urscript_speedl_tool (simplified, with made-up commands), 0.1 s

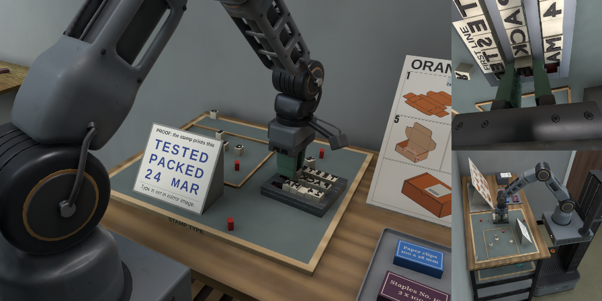R 130 410 689, 0 100 -1, -59 0 -80, 19. Base. Camera 469, 0 47 88, 100 0 0

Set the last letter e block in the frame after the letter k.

speedl(in_tool([0.005, 0.001, 0.026, 0.00, 0.00, 0.00]), a=5)
rq_move(218)
set_base([0.000, 0.000, 0.00])
